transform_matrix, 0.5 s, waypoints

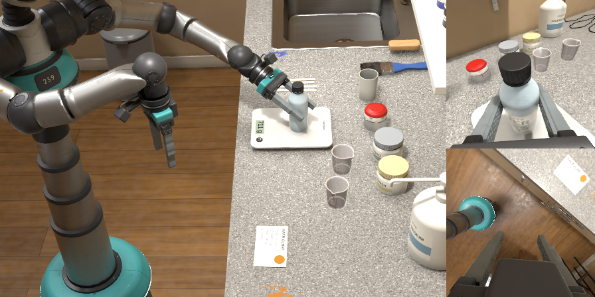R 460 62 239, 1 0 -100, 97 -22 1, 61. L 449 525 86, 88 19 -44, 20 -98 -1, 49. Camera 1538 -603 1333, -60 46 -66, 66 75 -8
right matrix: 0.223 0.975 0.011 0.460 0.975 -0.223 -0.004 0.062 -0.002 0.011 -1.000 0.239; gripper: 0.061
left matrix: 0.430 0.205 0.879 0.449 0.084 -0.979 0.187 0.525 0.899 -0.007 -0.438 0.086; gripper: 0.049

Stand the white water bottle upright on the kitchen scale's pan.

right matrix: 0.223 0.975 0.009 0.460 0.975 -0.222 -0.005 0.062 -0.003 0.010 -1.000 0.239
left matrix: 0.434 0.205 0.877 0.449 0.087 -0.979 0.185 0.525 0.897 -0.004 -0.442 0.082; gripper: 0.070
